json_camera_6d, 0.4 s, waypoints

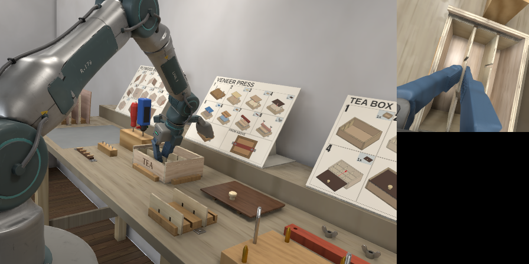R -130 97 1150, -34 79 52, 77 -8 63, 3. Base. Camera 398, 9 -97 -22
{"arm": {"position": [-0.130, 0.097, 1.150], "rotation": [-0.536, -0.613, 0.581, 0.773, -0.078, 0.630], "gripper": 0.003}, "base": [0.000, 0.000, 0.000]}

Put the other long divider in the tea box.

{"arm": {"position": [-0.130, 0.098, 1.150], "rotation": [-0.539, -0.607, 0.584, 0.773, -0.081, 0.630], "gripper": 0.018}, "base": [0.000, 0.000, 0.000]}
